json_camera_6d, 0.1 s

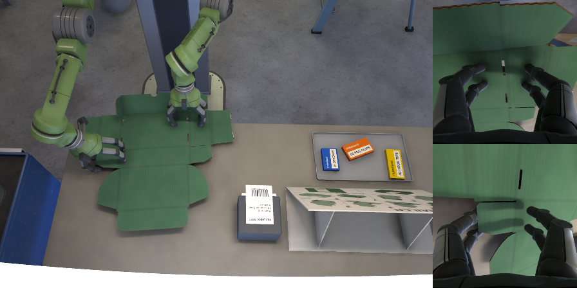R -334 47 1148, 37 38 85, 91 -35 -25, 77, tips 18 -47 147, 18 46 147, -18 45 147, -18 -46 147. L -97 -84 1232, 0 59 81, 100 2 -2, 67, tips 19 41 146, 18 -41 146, -18 -41 146, -18 41 146. Base. Camera 1898, 0 -45 -89
{"right": {"position": [-0.334, 0.047, 1.148], "rotation": [-0.200, -0.860, 0.469, 0.905, -0.346, -0.247], "gripper": 0.077, "thumb": [0.018, -0.047, 0.147], "index": [0.018, 0.046, 0.147], "middle": [-0.018, 0.045, 0.147], "ring": [-0.018, -0.046, 0.147]}, "left": {"position": [-0.097, -0.084, 1.232], "rotation": [0.028, -0.810, 0.585, 1.000, 0.023, -0.017], "gripper": 0.067, "thumb": [0.019, 0.041, 0.146], "index": [0.018, -0.041, 0.146], "middle": [-0.018, -0.041, 0.146], "ring": [-0.018, 0.041, 0.146]}, "base": [0.000, 0.000, 0.000]}

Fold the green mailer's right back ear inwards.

{"right": {"position": [-0.329, 0.048, 1.147], "rotation": [-0.192, -0.862, 0.469, 0.907, -0.338, -0.251], "gripper": 0.075, "thumb": [0.018, -0.046, 0.147], "index": [0.018, 0.044, 0.147], "middle": [-0.018, 0.043, 0.147], "ring": [-0.018, -0.044, 0.147]}, "left": {"position": [-0.097, -0.081, 1.235], "rotation": [0.021, -0.859, 0.511, 1.000, 0.011, -0.022], "gripper": 0.070, "thumb": [0.019, 0.041, 0.146], "index": [0.018, -0.045, 0.147], "middle": [-0.018, -0.041, 0.147], "ring": [-0.018, 0.041, 0.146]}, "base": [0.000, 0.000, 0.000]}
